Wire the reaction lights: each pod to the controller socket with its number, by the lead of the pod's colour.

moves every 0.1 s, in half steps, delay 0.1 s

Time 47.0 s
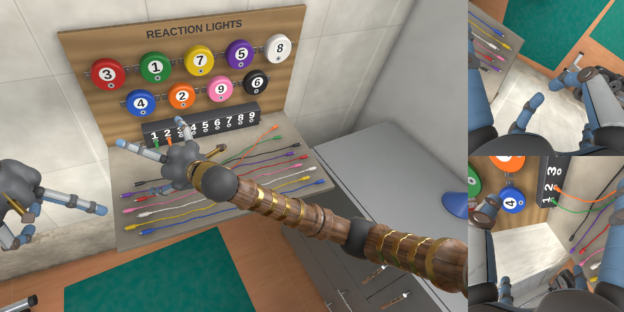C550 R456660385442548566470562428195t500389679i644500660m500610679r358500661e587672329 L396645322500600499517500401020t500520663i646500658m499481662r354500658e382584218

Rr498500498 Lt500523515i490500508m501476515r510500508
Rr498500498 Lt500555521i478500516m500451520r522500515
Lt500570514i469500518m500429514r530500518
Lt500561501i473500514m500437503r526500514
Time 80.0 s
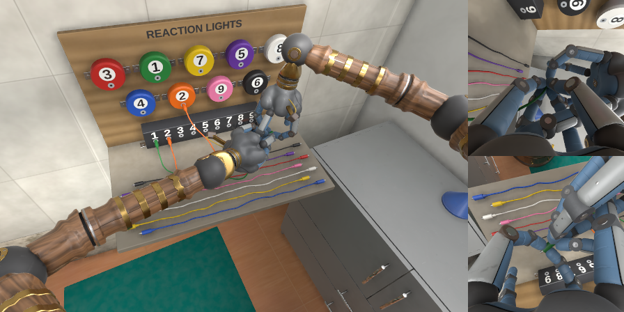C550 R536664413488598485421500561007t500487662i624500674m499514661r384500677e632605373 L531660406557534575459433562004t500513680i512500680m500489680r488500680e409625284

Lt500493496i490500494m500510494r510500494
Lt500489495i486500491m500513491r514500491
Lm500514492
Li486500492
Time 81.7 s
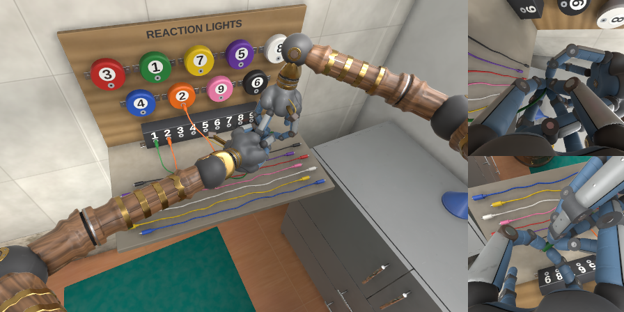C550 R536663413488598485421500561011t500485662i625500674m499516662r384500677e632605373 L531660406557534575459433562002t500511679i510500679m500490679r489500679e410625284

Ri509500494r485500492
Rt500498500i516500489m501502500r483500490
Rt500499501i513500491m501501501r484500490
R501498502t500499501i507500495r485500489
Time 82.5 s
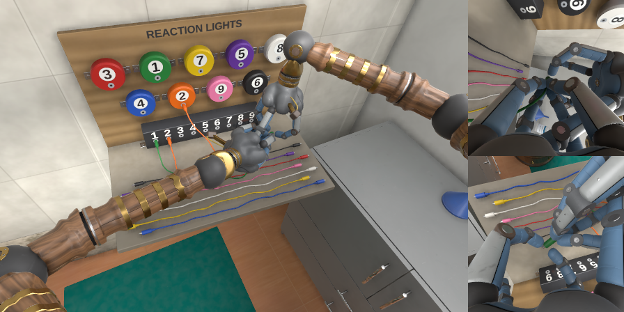C550 R537662415488598485421500561019t500481663i638500665m500519663r357500660e633604374 L531660406557534575459433562002t500511679i510500679m500490679r489500679e410625284

R537434543i505500495r499500499e520460502
R549436531502506496500i504500496r497500497e535466496 L491498496498498501500
R565452515503512493500i504500496e556474488 L477492493497492502500e508504509
R581472496507518491500i503500497e578486479 L461484489495484503500e502508499
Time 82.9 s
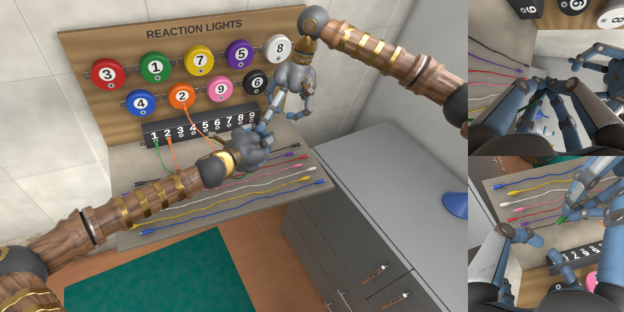C550 R545650424488598485421500561019t500481663i642500661m500519663r357500660e636595374 L531660406557534575459434562002t500511679i510500679m500490679r489500679e409624284

R594488481508524490500e595494469 L443476483491474505500
R599498474507528489500 L429470482491468505500
R601500475509528488500i503500497 L422470482493466504500
R595500476510526489500i503500497 L420470483496464505500
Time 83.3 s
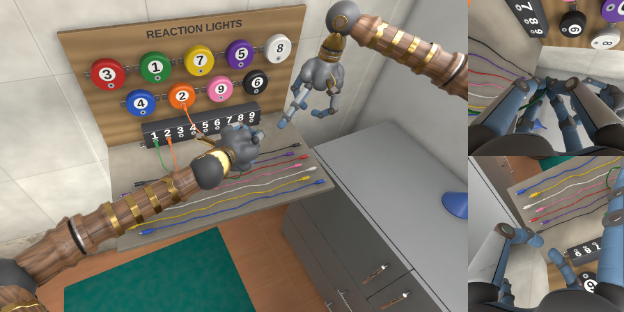C550 R567645422493599492434501575019t500481663i640500663m500519663r357500660e653592369 L518656404542540581450436558002t500511679i510500679m500490679r489500679e406626278

R586500477507524491500i503500497e585496452 L420470483498464504500
R566500482505518492500i503500497e569478459 L420472483502464503500
R538500489504512495500e546472472 L420472483504462502500
R515502494501506497500e526482485 L420474483505462501500
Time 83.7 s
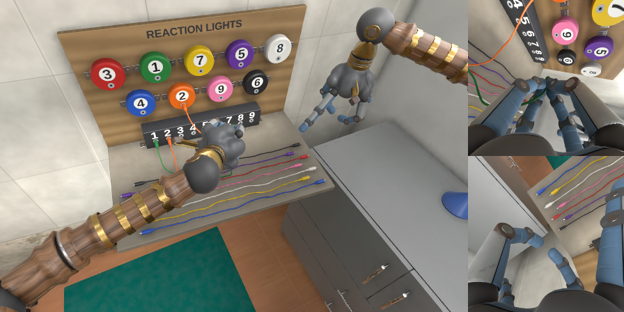C550 R586645418499600500448500586019t500481663i638500665m500519663r357500660e669590360 L500649401518543589438435544002t500511679i510500679m500490679r489500679e404630271

Ri506500495 L418474484508464502500
L421472484513464502500
L423472483514464501500
Ri505500496 L423474483517466501500
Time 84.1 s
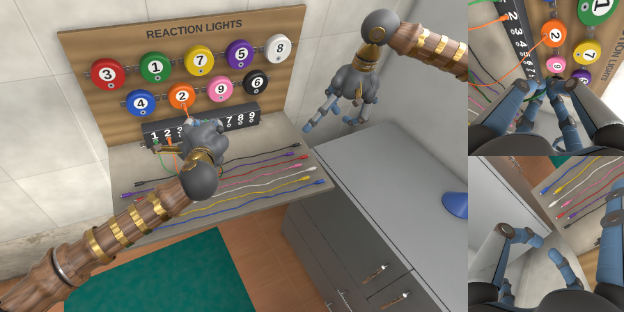C550 R588645418500600500451500587019t500481663i638500665m500519663r357500660e671586359 L484643398497539592431433526002t500511679i510500679m500490679r489500679e405636265

Ri505500496 L421474484520468502500
Ri505500496 L427480499522474501500
Ri504500496 L436486522523480503500
L447494548522488506500
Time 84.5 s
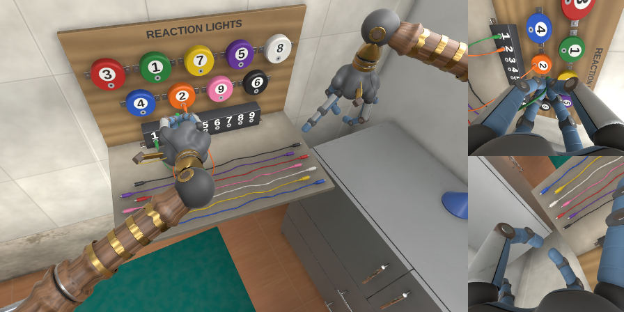C550 R588645417500600500451500587019t500481663i644500660m500519663r357500660e671587359 L465636396473525593428431497002t500511679i510500679m500490679r489500679e407643259

Ri503500497 L459500571520494507500
L467502582520498507500
L470504583520500507500
Ri504500496 L472504575515500505500
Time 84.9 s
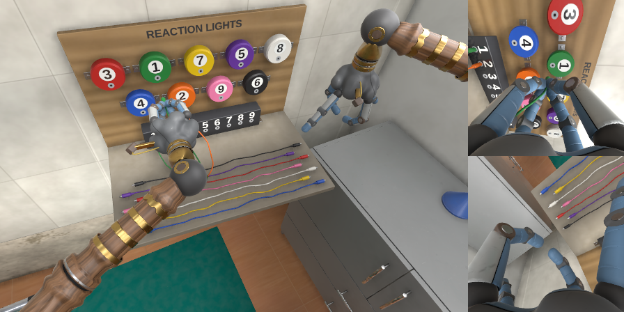C550 R588645418500600500451500587019t500481663i643500660m500519663r357500660e671587359 L455635411466509594431430482002t500511679i510500679m500490679r489500679e411646264

L477504563509502504500
L483500545507502503500
Ri503500497 L488500526
L493500511
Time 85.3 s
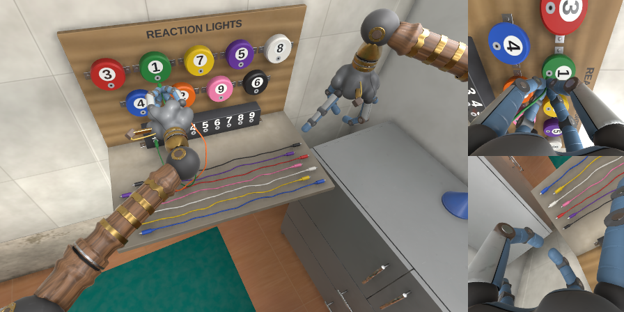C550 R588645418500600500451500587019t500481663i643500660m500519663r357500660e671586359 L450635425466501594433429477002t500511679i510500679m500490679r489500679e414645270

Ri503500497
hold
hold
Ri503500497 L499502498
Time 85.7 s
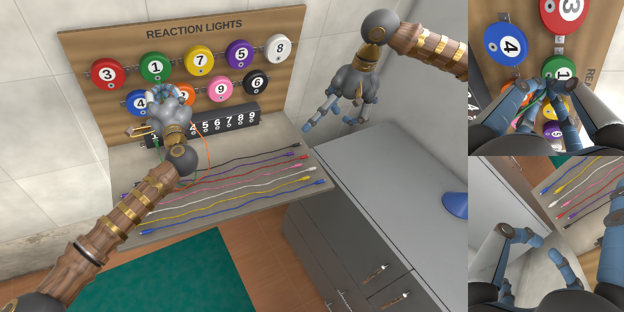C550 R588645418500600500451500587019t500481663i642500661m500519663r357500660e671586359 L449635427466500594433429476002t500511679i510500679m500490679r489500679e415645271

R498500497
hold
Ri503500497 L498500497
hold
Ri503500497 L497500499
Ri503500497 L497500502502500499500
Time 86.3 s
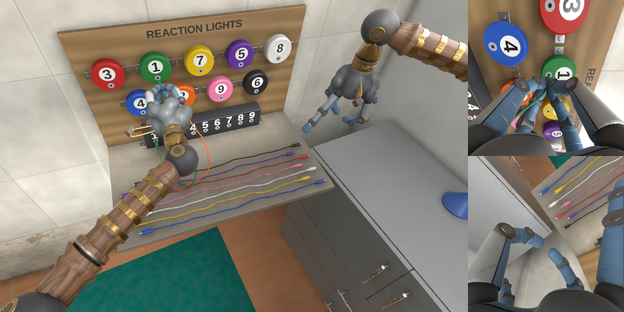C550 R588645417500600500451500587019t500481663i641500662m500519663r357500660e671587359 L450635427466500594433429477002t500511679i510500679m500490679r489500679e415645272

Ri506500495 L496500505
L494502506
Ri507500493 L495500508e507486531
Ri503500497 L495498508
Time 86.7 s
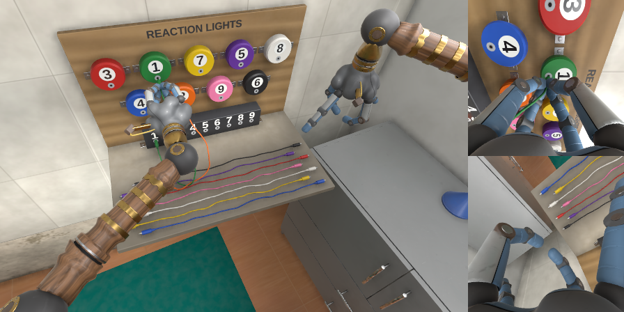C550 R588645417500600500451500587019t500481663i643500660m500519663r357500660e671587359 L449635429466500594433430476002t500511679i510500679m500490679r489500679e415645272

Ri502500498 L496496505
L497494502
Ri505500496 L494494506
L493494509
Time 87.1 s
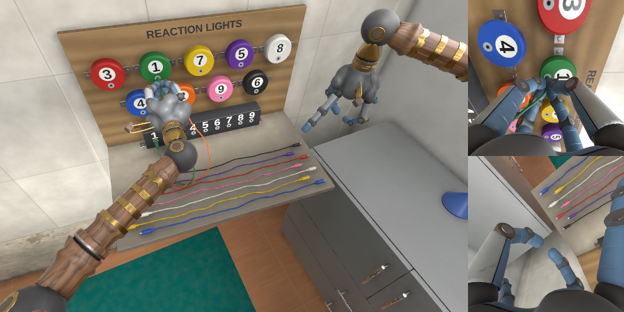C550 R588645417500600500451500587019t500481663i643500660m500519663r357500660e671587359 L449634430466500594433430476002t500511679i510500679m500490679r489500679e415643274

Ri502500498 L491496512
L489500516
L488502514
L490500511
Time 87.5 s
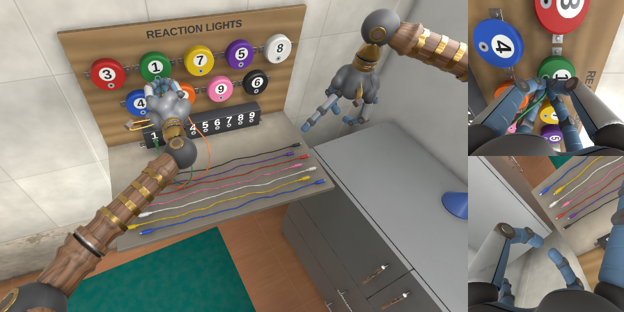C550 R588645417500600500451500587019t500481663i646500657m500519663r357500660e671587359 L448633431467500594433430476002t500511679i510500679m500490679r489500679e415642275

hold
L492500510
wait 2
L492500507t500493495i489500493m500511493r511500493
L493500504t500500498i499500497m500501497r502500497
L497500502t500509499i510500499m500490499r491500499
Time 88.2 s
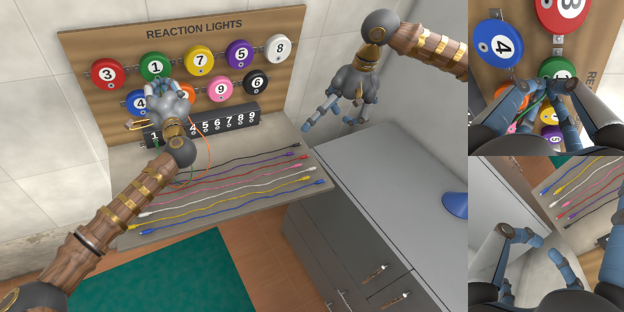C550 R588645417500600500450500587019t500481663i646500657m500519663r357500660e671587359 L448633432466500594433430476002t500511679i510500679m500491679r489500679e415642276

L499500498t500512500i513500500m500486500r487500500
L501500495t500512501i514500501m500485501r486500501
L501500490t500502501i505500501m500495501r496500501
L501500486t500503501i505500501m500495501r495500501
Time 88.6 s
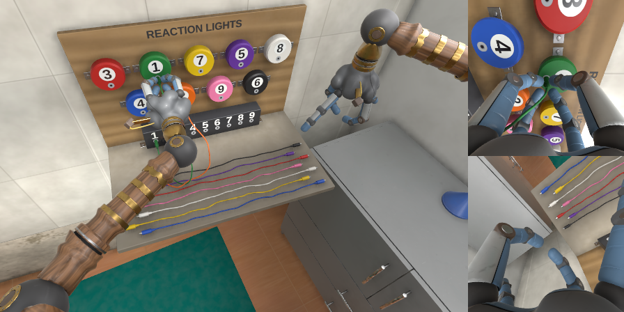C550 R588646418500600500451500587019t500481663i646500657m500519663r357500660e671587359 L448633433466500594433430476025t500523678i521500678m500479678r478500678e415642276

L503500477t500508500i509500501m500491501r492500500
L509500464t500514500i514500500m500486500r486500500
L514502452
L522502436
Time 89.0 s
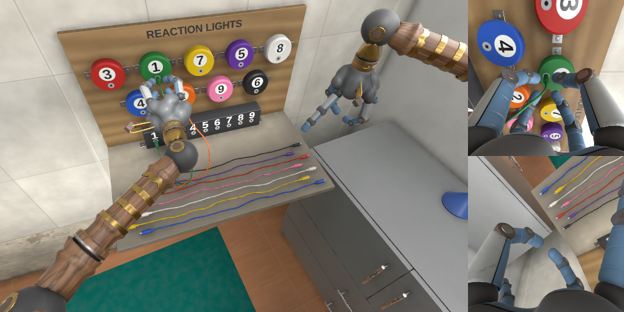C550 R588645417500600500451500587019t500481663i646500657m500519663r357500660e671587359 L449633428466500594433430476042t500531679i531500679m500470679r470500678e414644273

L526502419e502518476
L528500411499500498500e500516472
L526498407495500499500
L519492410485498495500
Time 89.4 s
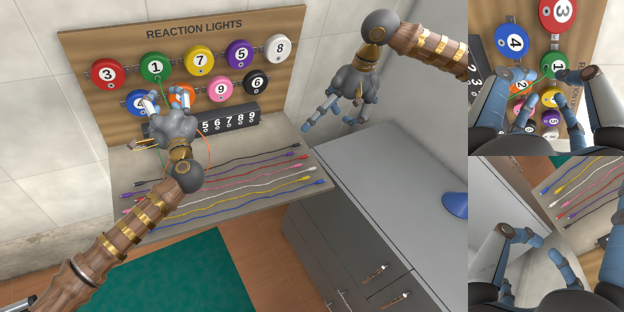C550 R588645417500600500451500587019t500481663i646500657m500519663r357500660e671587359 L455633414467500594433430476055t500537679i537500679m500463678r463500679e413648262

L510488415479498492500
L505484423473500490500
L503484431471500490500
L501490451477500493500
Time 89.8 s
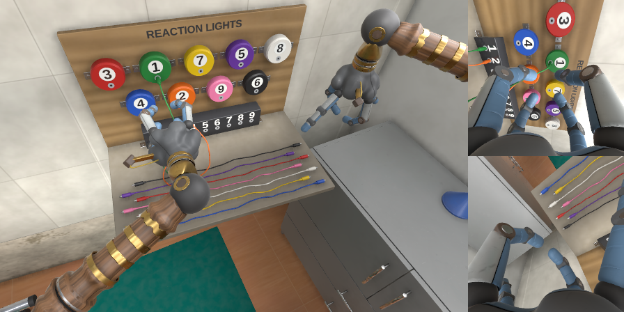C550 R588645417500600500451500587019t500481663i646500657m500519663r357500660e671587359 L459631393467515593429431486055t500537679i537500679m500463678r463500679e408647255

L501496471486500497500
L499500487
hold
hold
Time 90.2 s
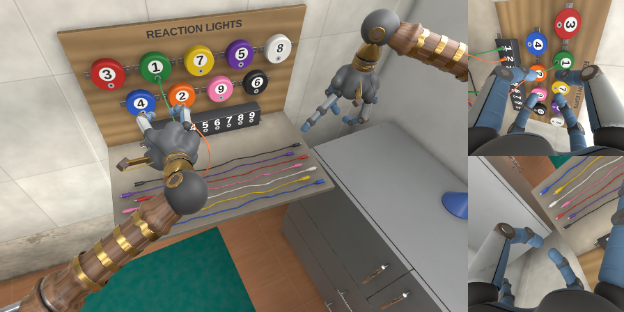C550 R588645417500600500451500587019t500481663i646500657m500519663r357500660e671587359 L459629386468527591427432494055t500537679i537500679m500463678r463500679e406644254

hold
Lt500504501i505500502m500496502r494500502
Lt500521506i522500506m500479506r479500505
Lt500541506i573500500m500453506r427500500
Lt500559500i584500489m500439500r417500490
